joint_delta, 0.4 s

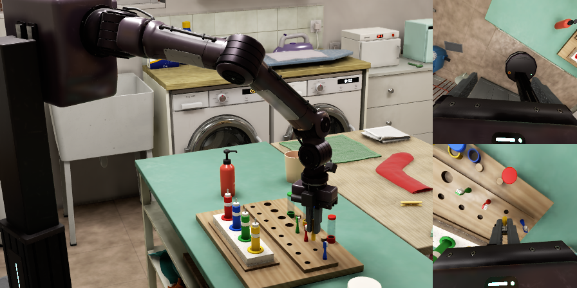R joints 72 67 -117 66 -46 10 82, 410 -548 98, 0 0 -100, 21 -98 0, 8. L joints -1 135 22 124 -73 46 141, 370 298 534, 0 0 -100, 0 -100 0, 110. Torso joints 921. Base. Camera -718 -1385 809, 65 69 -32, 72 -69 -3

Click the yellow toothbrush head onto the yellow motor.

R578682541767396380523492 L498500500500502498501500 T501 B500500500
